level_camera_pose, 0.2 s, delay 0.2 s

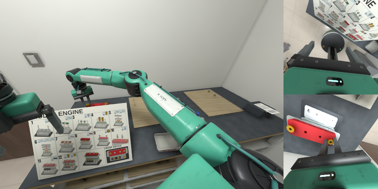R -372 413 507, 0 100 0, -80 0 -60, 20. L -293 239 146, 0 100 0, 85 0 53, 110. Base. Head -32 33. Camera 556, 0 55 84, 100 0 0
R407603377500600500420500440020 L427560287500600500585500553110 B500500500 E500500

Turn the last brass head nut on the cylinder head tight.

R407603377500600501402500520000
